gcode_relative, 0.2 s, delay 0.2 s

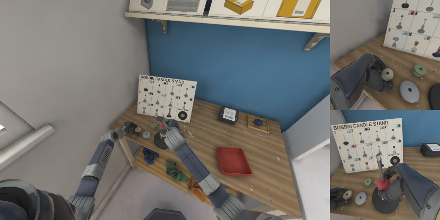R 548 55 133, 33 55 -77, 85 -52 0, 36, tips 15 19 125, 24 71 125, 6 70 125, -10 41 66, -21 39 59. L 602 252 14, 31 -57 -76, -88 -48 0, 33, tips 16 -14 125, 15 -80 126, 7 -43 74, -10 -40 65, -22 -39 59. Base. Camera 114 9 706, 71 7 -70, 10 -100 0

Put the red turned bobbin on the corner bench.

T1 G91 G1 X0.0 Y0.0 Z0.0 A0.0 B0.0 C0.0 S19.0
T1 M100 (index) -0.2 -1.5 0.0
T1 M100 (middle) 0.0 -1.0 -0.2
T1 M100 (ring) 0.0 0.0 -1.8
T1 M100 (little) 0.2 0.0 -1.5
T2 G91 G1 X-1.0 Y1.7 Z4.9 A0.0 B0.0 C0.0 S20.2
T2 M100 (thumb) -0.5 3.8 0.5
T2 M100 (index) -1.0 -4.2 0.4
T2 M100 (middle) 0.0 -0.1 -2.8
T2 M100 (ring) 0.0 -0.1 -1.7
T2 M100 (little) 0.5 -0.4 -1.0
